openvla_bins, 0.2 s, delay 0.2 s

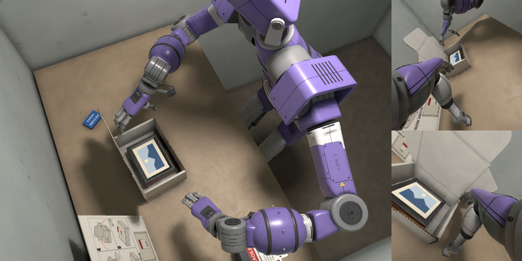R -206 -40 1338, -4 47 88, -79 52 -32, 96, tips 15 -24 116, 21 118 116, 4 119 118, -13 119 115. L 32 259 1142, -3 41 91, 64 71 -29, 96, tips 15 24 116, 21 -118 117, 4 -119 118, -13 -119 114. Base. Camera 2092, 0 -44 -90

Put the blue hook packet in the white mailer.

112 98 144 128 122 116 255 128 128 128 128 128 128 128 128 128 128 128 128 128 128 128 128 128 128 255 128 128 128 128 128 128 128 128 128 128 128 128 128 128 128
